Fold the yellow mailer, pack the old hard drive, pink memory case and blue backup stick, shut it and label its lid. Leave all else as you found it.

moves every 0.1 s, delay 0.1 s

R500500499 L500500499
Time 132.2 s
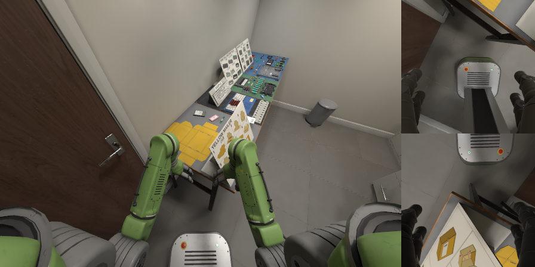C548 R535652315500600500400500499126t518426647i518574647m482574647r482426647e550613244 L471647317500600500600500501126t518574647i518426647m482426647r482574647e452611248

hold
hold
R500499499 L500499499
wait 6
R500497499 L500497499
R500490499e500491500 L500490499e500491500
R500482499e500483500 L500482499e500483500
R500476500e500477501 L500476499e500477500
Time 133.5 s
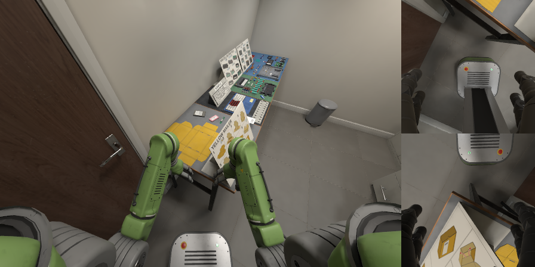C548 R535651315500600500400500499126t518426647i518574647m482574647r482426647e550612244 L471646317500600500600500501126t518574647i518426647m482426647r482574647e452610247

R500474500e500476501 L500474499e500476501
R500475499e500477500 L500476499e500477500
R500481499e500480499 L500481500e500480500
R500490499e500487499 L500489500e499487499
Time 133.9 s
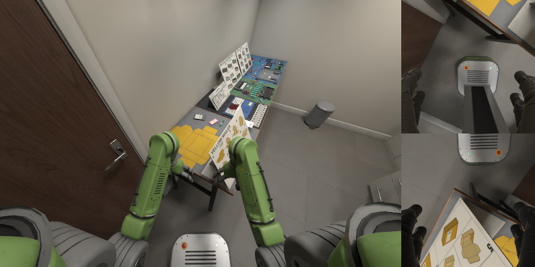C548 R535651315500600500400500499126t518426647i518574647m482574647r482426647e550613244 L471646317500600500600500501126t518574647i518426647m482426647r482574647e452611248

Le500495500
hold
hold
hold
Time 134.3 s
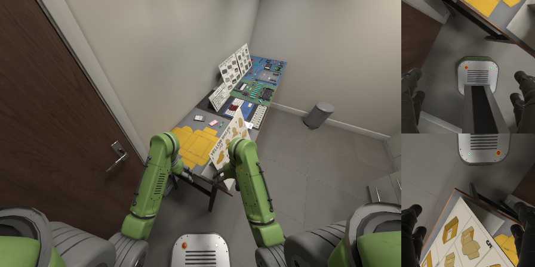C548 R535652315500600500400500499126t518426647i518574647m482574647r482426647e550612244 L471647317500600500600500501126t518574647i518426647m482426647r482574647e452610248

R502476502508500500500e501502495 L503490510503489497500t500497500i500504500m500504500r500496500e500499500
R506454505516500500500 L506480521506479494500t500491500i500509500m500509500r500491500
R508447509519501500500 L507475525507474493500t500488500i500512500m500512500r500488500
R510450513518501500500 L507476525508474493500t500490500i500511500m500511500r500489500
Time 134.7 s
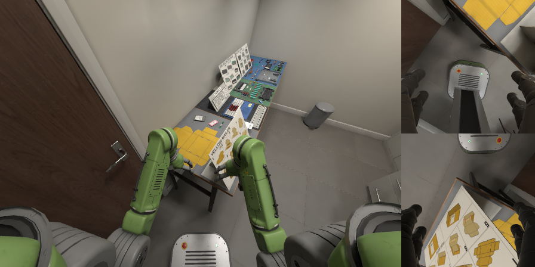C548 R537637319500598519400500500126t518426647i518574647m482574647r482426647e551613241 L473641325506600507596492526114t518565647i518435647m482435647r482565647e453610253

R514458523516500500500 L507476525508474492500t500493500i500511500m500511500r500489500
R518467534513500500500 L507476526508474492500t500494500i500511500m500511500r500489500
R521477543510501499500 L507476526508474493500t500495500i500511500m500511500r500489500
R523486547508501499500 L507477527508475493500t500494499i500511499m500511499r500489499
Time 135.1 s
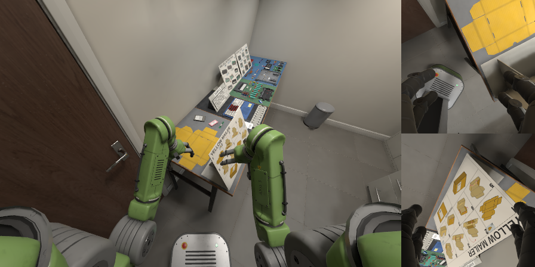C548 R543623330500593536400500500126t518426647i518574647m482574647r482426647e550612246 L476632335511597520581479555094t518557647i518447647m482447647r482553647e454613259

R523490548506500500500 L508478527506475493500t500493500i500511495m500511495r500489495e507498522
R523491548506500500500 L509480528503474494500t500492500i500512490m500512490r500488490e508490522
R524491548506500500500 L509483528500474496500t500491499i500513485m500513485r500487485e510482526
R524492547507500500500e509506545 L509487529496474497500t500491495i500511489m500511489r500489489e512477530
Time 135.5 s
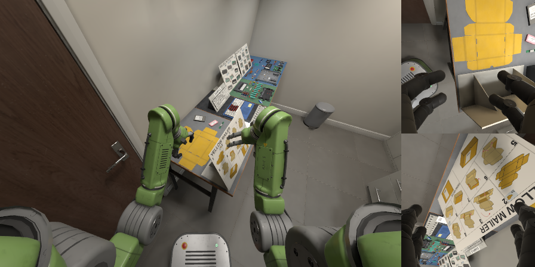C548 R553619351500590543400500500126t518426647i518574647m482574647r482426647e550612263 L479623348509595530552469580069t518548647i518463640m482463640r482537640e457612268

R523491548507500500500e510506545 L509490530492475498500t500491492i500503494m500503494r500497494e512471535
R522492548506501500500 L508492529490476498500t500491488i500503498m500503498r500497498e512469536
R522491548506501499500 L507485525494476498500t500489488
R521492544506500499500e511497534 L506481519499477498500t500491496i500505499m500505499r500495499e509476521
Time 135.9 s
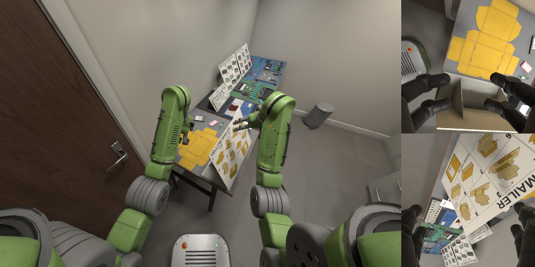C548 R563616372500587550400500501126t518426647i518574647m482574647r482426647e554613281 L483620360502598520518480596049t518535636i518470631m482470631r482530631e462600282

R513494526505500500500 L503485509501485499500t500493502i500515494m500515494r500485494
Lt500504503i500500501m500500501r500499500
Lt500501496i500496501m500496501r500504501
L498499497
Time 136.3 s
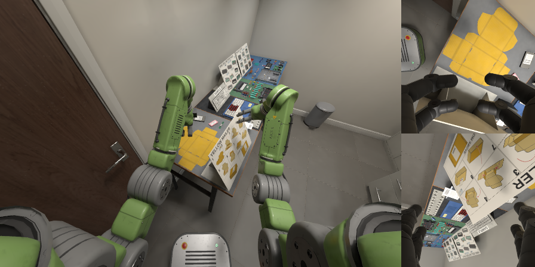C548 R568614381500584554400500501126t518426647i518574647m482574647r482426647e557611289 L484615364500598521500479598037t518530635i518477629m482477629r482522629e464593287

Lt500497497
R499500501 Lt500497499i500509497m500509497r500492497
Lt500499500i500499500m500499500r500501500
L499500500i500498501m500498501r500502501
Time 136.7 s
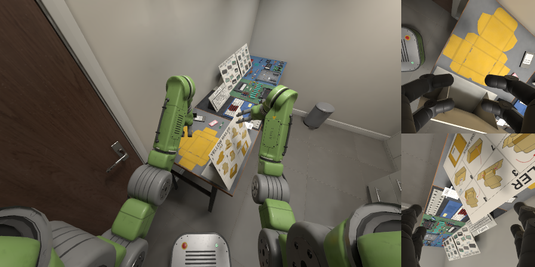C548 R568614382500584554400500501126t518426647i518574647m482574647r482426647e558611290 L484615364500598521501479598035t518528630i518476629m482476629r482524629e465593288

hold
hold
hold
hold
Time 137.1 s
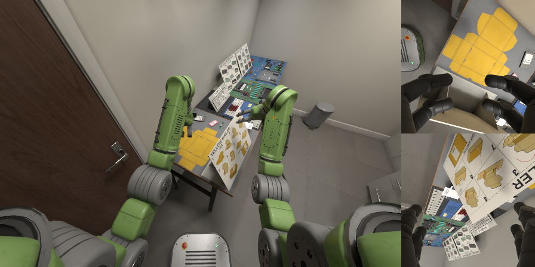C548 R568614382500584555400500501126t518426647i518574647m482574647r482426647e557611290 L484615364500598521501479598040t518528631i518472631m482472631r482528630e464593288

B500499501
B500496503
B500491506
B500487510
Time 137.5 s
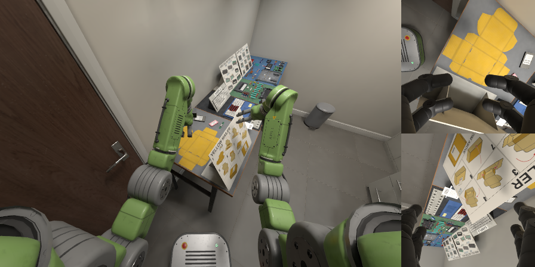C548 R568614382500584554400500501126t518426647i518574647m482574647r482426647e558611290 L484615364500598521501479598040t518528631i518472631m482472631r482528630e465593288

B500482513
B500478516
B501473519
B501469523
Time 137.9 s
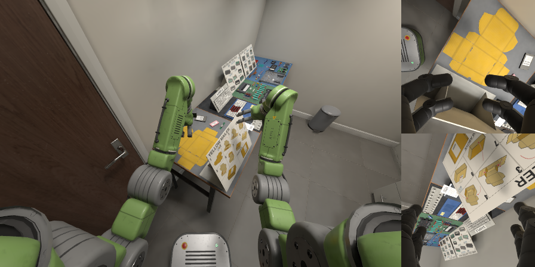C548 R568614382500584555400500501126t518426647i518574647m482574647r482426647e557611289 L484615364500598521501479598040t518528631i518472631m482472631r482528630e464593288

B501465526
B501461528
B502457531
B502454534
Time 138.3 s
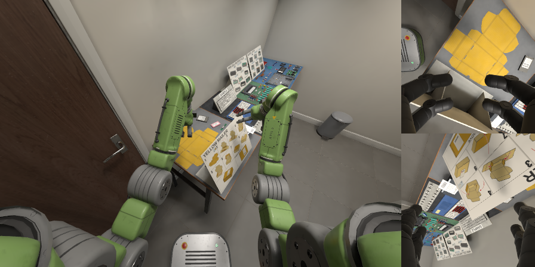C548 R568614382500584555400500501126t518426647i518574647m482574647r482426647e558611290 L484615364500598521501479598040t518528631i518472631m482472631r482528630e465593288

B502451536
B502448538
B502445540
B502443541
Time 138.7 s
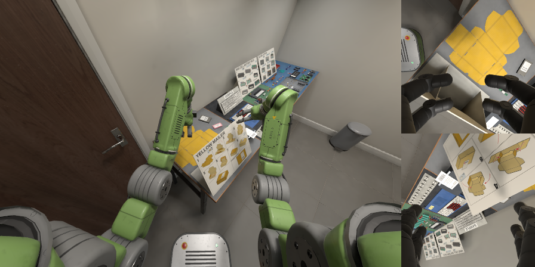C548 R568614382500584555400500501126t518426647i518574647m482574647r482426647e556611289 L484615364500598521501479598040t518528631i518472631m482472631r482528630e463593289

B502441543
B503439545
B503437546
B503436547
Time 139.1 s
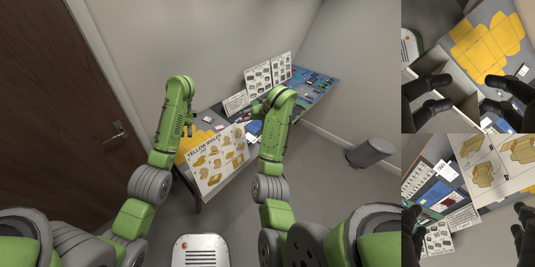C548 R568614382500584555400500501126t518426647i518574647m482574647r482426647e556611289 L484615365500598521501479598040t518528631i518472631m482472631r482528630e462593289

B503435547
B503434548
B503434548
B503434548
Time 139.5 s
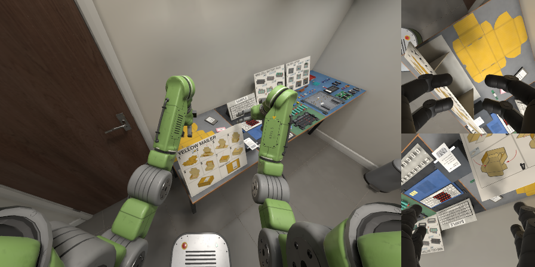C548 R568614382500584554400500501126t518426647i518574647m482574647r482426647e555611289 L484615365500598521501479598040t518528631i518472631m482472631r482528630e462593289

B503434548
B503435548
B504436547
B503437546
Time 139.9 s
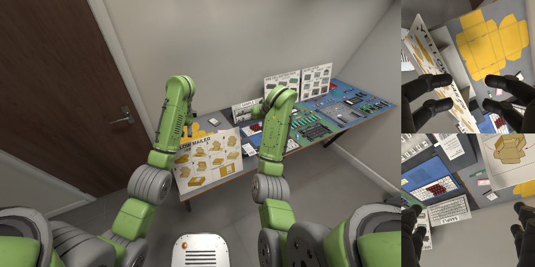C548 R568614382500584555400500501126t518426647i518574647m482574647r482426647e555611289 L484615365500598521501479598040t518528631i518472631m482472631r482528630e462593289

B503439544
B503441543
B502444541
B502446540
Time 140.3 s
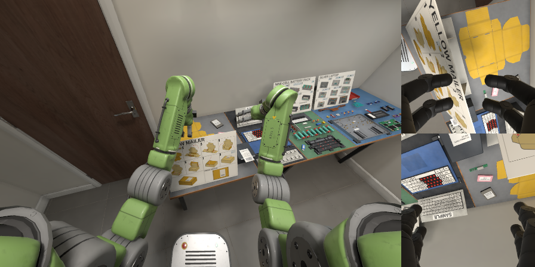C548 R568614382500584554400500501126t518426647i518574647m482574647r482426647e555611289 L484615365500598521501479598040t518528631i518472631m482472631r482528630e462593289

B502448538
B502451535
B501455533
B501459530
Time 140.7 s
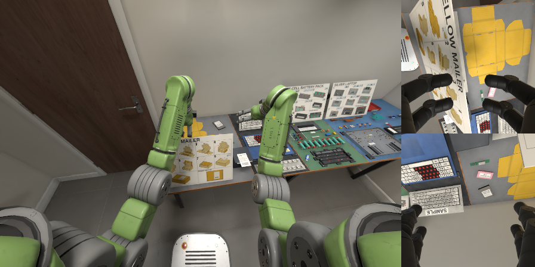C548 R568614382500584554400500501126t518426647i518574647m482574647r482426647e557611290 L484615364500598521501479598040t518528631i518472631m482472631r482528630e464593288

B501463528
B501466525
B501470522
B501475518
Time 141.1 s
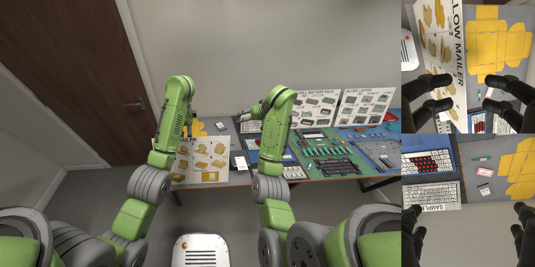C548 R568614382500584554400500501126t518426647i518574647m482574647r482426647e557611290 L484615364500598521501479598040t518528631i518472631m482472631r482528630e464593288

B501479515
B500483512
B500487509
B500493506
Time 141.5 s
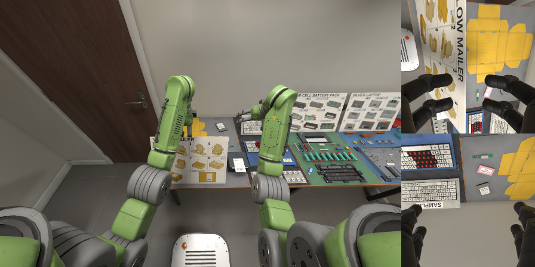C548 R568614382500584554400500501126t518426647i518574647m482574647r482426647e556611289 L484615364500598521501479598040t518528631i518472631m482472631r482528630e463593288

hold
hold
hold
hold
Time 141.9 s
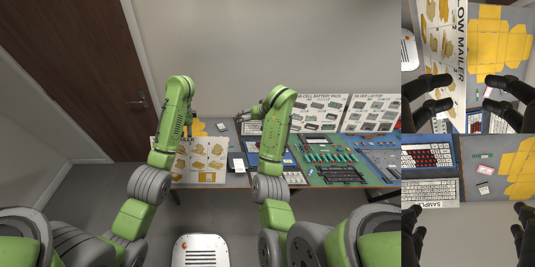C548 R568614382500584555400500501126t518426647i518574647m482574647r482426647e557611290 L484615364500598521501479598040t518528631i518472631m482472631r482528630e464593288

hold
hold
Rt500498499i500502499m500502499r500498499
Rt500491495i500509495m500509495r500491495
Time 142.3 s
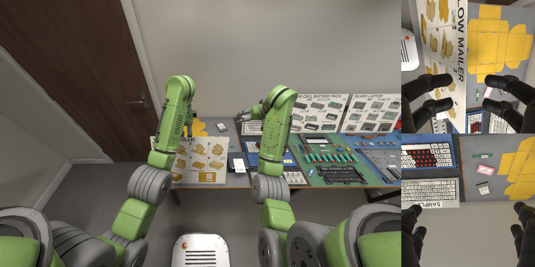C548 R568614382500584554400500501126t518426647i518574647m482574647r482426647e557611290 L484615364500598521501479598040t518528631i518472631m482472631r482528630e464593288

Rt500482488i500519489m500519489r500481489
Rt500478484i500524485m500524485r500476485
Rt500482485i500520486m500520486r500480486
Rt500490491
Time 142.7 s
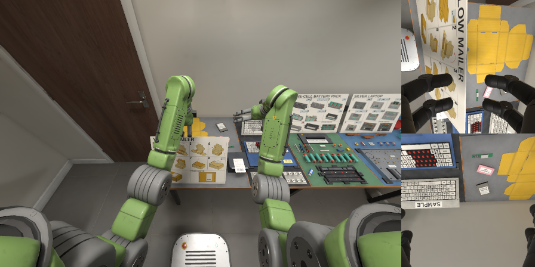C548 R568614382500584554400500501126t518405633i518594635m482594635r482406635e558611290 L484615364500598521501479598040t518528631i518472631m482472631r482528630e465593288

hold
hold
hold
Re500499501 L501517501t500504500i500496500m500496500r500504500e500510501
L504533504500501500500
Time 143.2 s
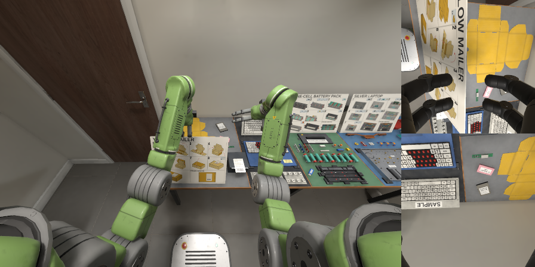C548 R568614382500584554400500501126t518399627i518601630m482601630r482399630e557611290 L484615364500598521501479598040t518528631i518472631m482472631r482528630e464593288

L504539504
L503535503i500498500m500498500
L501530499
L500523496
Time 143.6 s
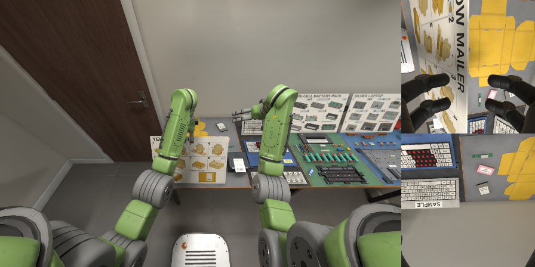C548 R568614382500584554400500501126t518399627i518601630m482601630r482399630e557611289 L486631366500598520502480598048t518532631i518468631m482468631r482532630e465605287

L499519495
L499515495
L499508496
hold
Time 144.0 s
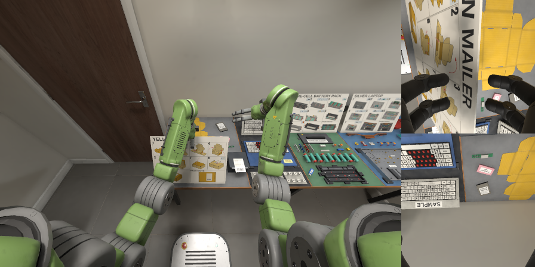C548 R568613382500584555400500501126t518399627i518601630m482601630r482399630e557611290 L486638365500598521502479598048t518532631i518468631m482468631r482532630e464609285

hold
hold
hold
L499498498
L499498497
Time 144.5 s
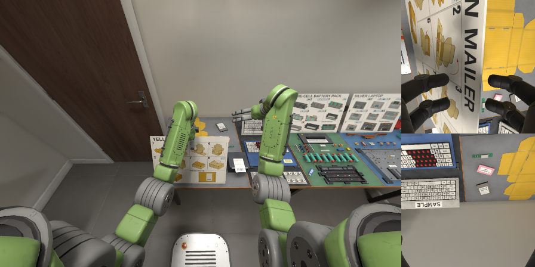C548 R568613382500584554400500501126t518399627i518601630m482601630r482399630e557611290 L486639365500598521502479598048t518532631i518468631m482468631r482532630e464609285

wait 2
L500499499
hold
Lt500495500i500505500m500505500r500495500
hold
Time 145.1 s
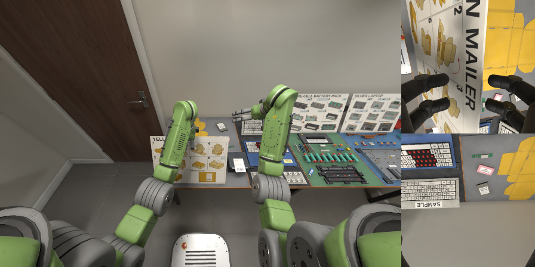C548 R568614382500584554400500501126t518399627i518601630m482601630r482399630e557611290 L486639364500598521502479598046t518531631i518469631m482469631r482531630e464609284

Li500505500m500505500r500495500
Lt500495500i500505500m500505500r500495500
Li500505500m500505500r500495500
Li500505500m500505500r500495500
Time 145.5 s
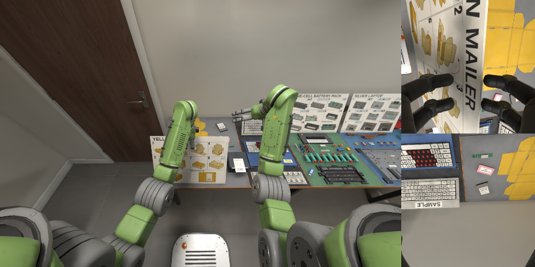C548 R568613382500584555400500501126t518399627i518601630m482601630r482399630e557611290 L486639364500598521502479598035t518525631i518475631m482475631r482525630e464609285

Lt500498500i500505500m500505500r500495500
Lt500498500i500505500m500505500r500495500
Lt500497500i500505500m500505500r500495500
Lt500496500i500505500m500505500r500495500
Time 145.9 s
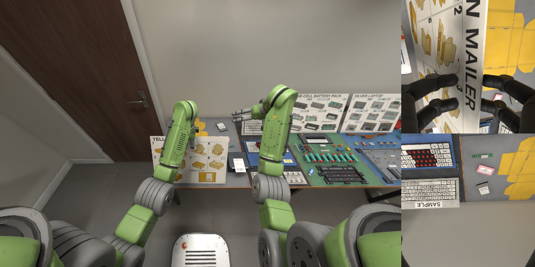C548 R568613382500584554400500501126t518399627i518601630m482601630r482399630e557611290 L486639364500598521502479598026t518522631i518480631m482480631r482519630e464609284

Lt500496500i500505500m500505500r500495500
Lt500496500i500505500m500505500r500495500
Lt500496500i500505500m500505500r500495500
Lt500496500i500505500m500505500r500499500
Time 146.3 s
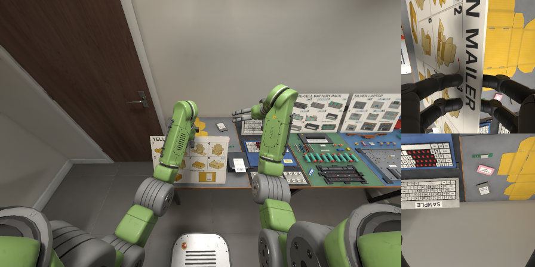C548 R568613382500584554400500501126t518399627i518601630m482601630r482399630e557611290 L486639364500598521502479598015t518517631i518486631m482486631r482514631e464609284

Lt500496500i500505500m500505500r500501500
Lt500496500i500500499m500500499
Lt500500499i500501499m500501499r500497499
Lt500498498i500504498m500504498r500493497
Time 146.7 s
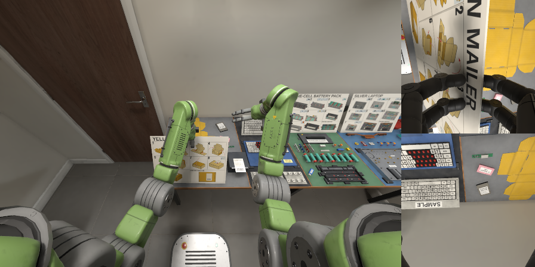C548 R568613382500584555400500501126t518399627i518601630m482601630r482399630e557611290 L486639365500598521502479598009t518514631i518489630m482489630r482515631e464609285

Lt500496496i500508496m500508496r500490495
Lt500494496i500510495m500509495
L499496494i500509496r500491495
L499491485t500495497i500508497r500490495
L499488477i500507497m500506498
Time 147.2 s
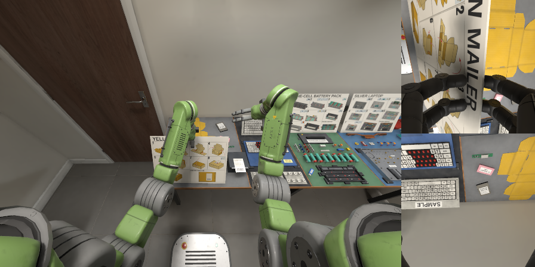C548 R568614382500584554400500501126t518399627i518601630m482601630r482399630e557611289 L486638363500598520501480598006t518513630i518491629m482492628r482513631e464609282

L499488473
L499487472501501500500
L499485473502501500500
L499477479505500500500
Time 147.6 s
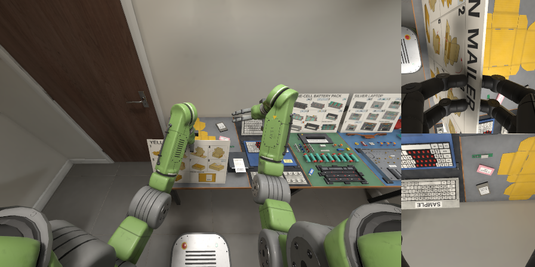C548 R568613382500584554400500501126t518399627i518601630m482601630r482399630e557611290 L486633354500598522502478598005t518512630i518492629m482492629r482512631e462609276

L499463487511500500500
R496508503500502500500 L490460493513500500500m500506497
R489525510500505500500 L471472497508500500500i500504498r500494496
R483539516500507500500 L456486500503499500500
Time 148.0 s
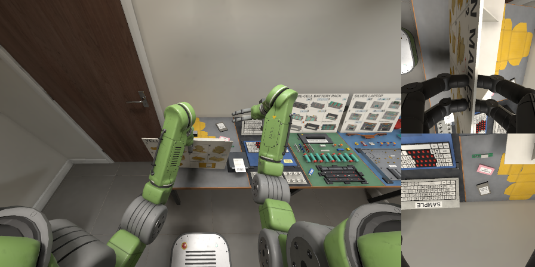C548 R567615383501584554400500502126t518399627i518601630m482601630r482399630e557611290 L484620348501594535502465594002t518511629i518494629m482493629r482509630e461607268

R480543518501508500500e493510500 L450493501501499500500e486505500
R479544519501508500500 L449495501501499500500
R480544518501508499500 L450495501
R481544518501507499500 L450496500501499501500
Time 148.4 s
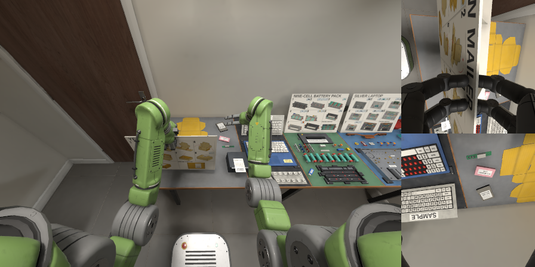C548 R559635391507584553401500514126t518399627i518601630m482601630r482399630e551618290 L462616349501593538501462593003t518512630i518493629m482493629r482511630e453608267

R482543517501507500500 L451497500502499501500r500492495
R482543518501507500500 L451498500
R481543518501506500500 L451498500502499500500
R481544518501506500500 L451498500
